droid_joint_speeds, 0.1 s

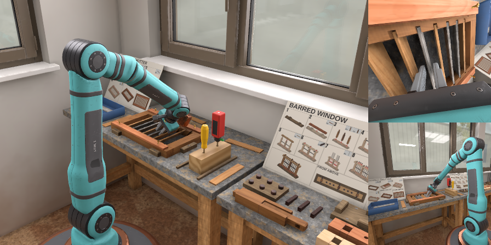R joints 29 1 127 49 58 -24, 593 -137 35, 37 52 -77, 44 63 64, 19. Camera -942 -546 797, 90 17 -41, 18 -98 -1

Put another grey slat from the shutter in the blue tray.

[0.00, 0.00, 0.00, 0.00, 0.00, 0.00, 0.83]
